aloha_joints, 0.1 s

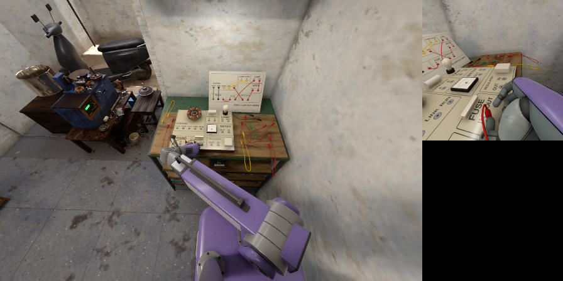R joints -52 74 56 -57 -87 169, 527 296 925, 75 0 -67, 0 -100 0, 7, tips 17 29 104, 18 66 105, 6 36 87, -8 32 79, -18 33 71. Torso joints 697. Base. Head 2 55. Camera 28 175 1666, 58 2 -82, 4 -100 0
[-0.906, 1.291, 0.056, -0.995, -1.525, 2.956, 0.07, 0.017, 0.029, 0.104, 0.018, 0.066, 0.105, 0.006, 0.036, 0.087, -0.008, 0.032, 0.079, -0.018, 0.033, 0.071, 0.697, 0.000, 0.000, 0.000, 0.038, 0.953]

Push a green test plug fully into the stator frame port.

[-0.955, 1.307, 0.040, -0.983, -1.574, 2.968, 0.07, 0.017, 0.030, 0.105, 0.018, 0.065, 0.105, 0.006, 0.036, 0.087, -0.008, 0.031, 0.078, -0.018, 0.033, 0.071, 0.697, 0.000, 0.000, 0.000, 0.038, 0.953]
